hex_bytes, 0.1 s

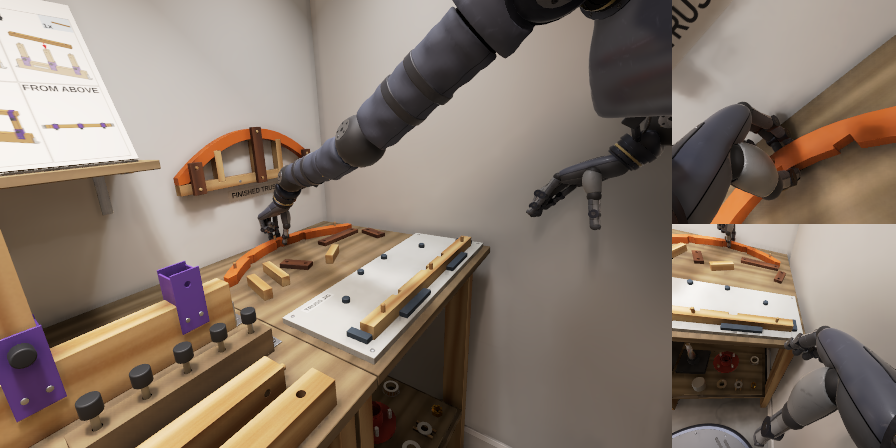R 445 196 631, -35 93 -15, -49 -4 87, 96, tips 15 -12 123, 21 106 124, 4 106 125, -13 107 122, -28 104 102. L -191 307 936, 0 100 0, 74 0 -67, 22, tips 15 -28 124, 24 -64 126, 6 -64 125, -10 -41 63, -21 -39 57. Camera 327, -2 28 96, 100 7 0

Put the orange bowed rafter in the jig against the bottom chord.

80080080080080080000080080080080080080080080080080080080080080080080080F75B800800800EDE800800800800800800800800800800800800800800800
